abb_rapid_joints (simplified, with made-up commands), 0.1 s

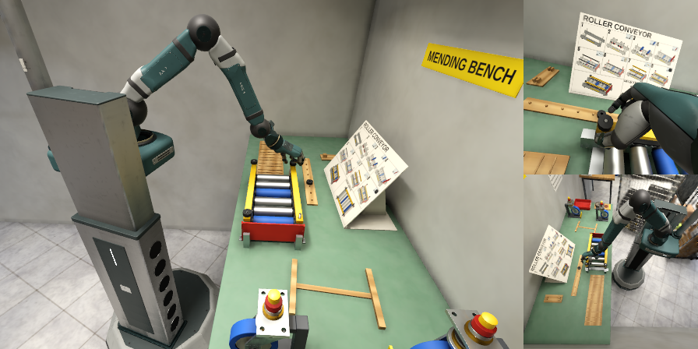R joints 60 43 113 -21 40, 385 -497 119, 46 -2 -89, -2 -100 1, 30, tips 14 16 124, 15 78 125, 6 44 71. Torso joints 750. Base. Camera -600 -672 654, 81 26 -52, 32 -95 2
MoveAbsJ [60.0,43.3,112.7,-21.3,40.4], v10, fine, tool0;
g_MoveTo 29.9;
Set_thumb [13.9,15.9,124.3];
Set_index [15.4,77.7,125.4];
Set_middle [6.3,43.8,71.4];
Set_torso [750.2];
Set_base [0.0,0.0,0.0];

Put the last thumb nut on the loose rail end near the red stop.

MoveAbsJ [60.0,43.3,112.8,-21.3,40.4], v10, fine, tool0;
Set_thumb [15.5,16.1,124.1];
Set_index [15.4,77.3,125.4];
Set_middle [6.3,43.8,74.2];
